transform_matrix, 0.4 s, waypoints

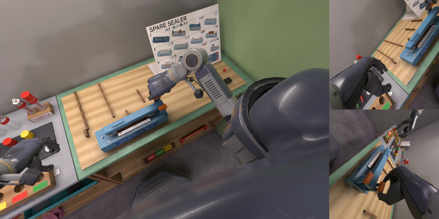R 431 -193 150, 38 0 -93, 0 100 0, 18, tips 15 25 124, 15 70 125, 6 45 63, -10 43 56, -22 42 51. L 362 224 186, 0 0 -100, -93 38 0, 38, tips 15 -21 124, 24 -74 125, 6 -73 125, -10 -40 66, -21 -39 59. Base. Head -30 60. Camera 90 -33 681, 43 -25 -87, -50 -87 0
right matrix: -0.927 -0.004 0.375 0.431 -0.004 1.000 0.001 -0.193 -0.375 0.000 -0.927 0.150; gripper: 0.018; thumb: 0.015 0.025 0.124; index: 0.015 0.070 0.125; middle: 0.006 0.045 0.063; ring: -0.010 0.043 0.056; little: -0.022 0.042 0.051
left matrix: -0.378 -0.926 -0.001 0.362 -0.926 0.378 -0.005 0.224 0.005 -0.001 -1.000 0.186; gripper: 0.038; thumb: 0.015 -0.021 0.124; index: 0.024 -0.074 0.125; middle: 0.006 -0.073 0.125; ring: -0.010 -0.040 0.066; little: -0.021 -0.039 0.059
base: 0.000 0.000 0.000
head: -0.524 1.046

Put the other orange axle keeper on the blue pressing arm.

right matrix: -0.927 -0.004 0.375 0.431 -0.003 1.000 0.001 -0.193 -0.375 0.000 -0.927 0.139; gripper: 0.003; thumb: 0.016 0.033 0.122; index: 0.016 0.063 0.123; ring: -0.010 0.042 0.056; little: -0.021 0.041 0.051
left matrix: -0.378 -0.926 -0.001 0.362 -0.926 0.378 -0.004 0.224 0.005 -0.001 -1.000 0.186; thumb: 0.015 -0.020 0.124; ring: -0.010 -0.040 0.065
